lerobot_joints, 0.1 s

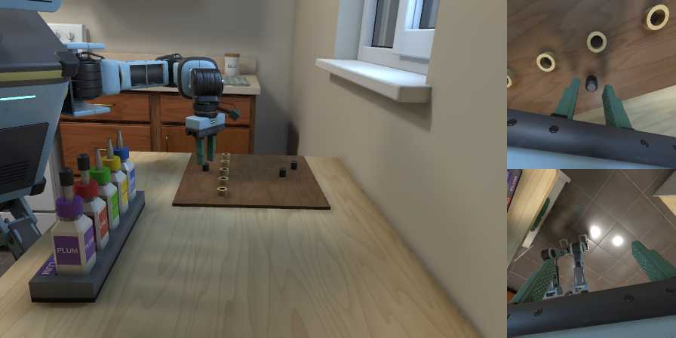R joints 153 62 -79 124 -56 111 -110, 358 -279 1041, 0 0 -100, 0 -100 0, 110. L joints 125 98 -90 131 90 -91 -142, 339 445 824, 0 0 -100, 9 -100 0, 34. Torso joints 293. Base. Camera 1062 -317 1153, -56 76 -32, 80 60 4
{"right_j1.pos": 153.4, "right_j2.pos": 62.3, "right_j3.pos": -78.7, "right_j4.pos": 124.0, "right_j5.pos": -56.1, "right_j6.pos": 111.4, "right_j7.pos": -110.3, "right_grip.pos": 100, "left_j1.pos": 125.1, "left_j2.pos": 98.1, "left_j3.pos": -89.9, "left_j4.pos": 130.8, "left_j5.pos": 90.5, "left_j6.pos": -91.0, "left_j7.pos": -142.3, "left_grip.pos": 31, "t1.pos": 293.4, "forward.pos": 0.0, "left.pos": 0.0, "turn_left.pos": 0.0}

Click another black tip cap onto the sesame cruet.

{"right_j1.pos": 153.4, "right_j2.pos": 62.3, "right_j3.pos": -78.7, "right_j4.pos": 124.0, "right_j5.pos": -56.1, "right_j6.pos": 111.5, "right_j7.pos": -110.3, "right_grip.pos": 100, "left_j1.pos": 123.0, "left_j2.pos": 98.1, "left_j3.pos": -91.4, "left_j4.pos": 130.8, "left_j5.pos": 88.3, "left_j6.pos": -88.1, "left_j7.pos": -142.3, "left_grip.pos": 31, "t1.pos": 293.4, "forward.pos": 0.0, "left.pos": 0.0, "turn_left.pos": 0.0}
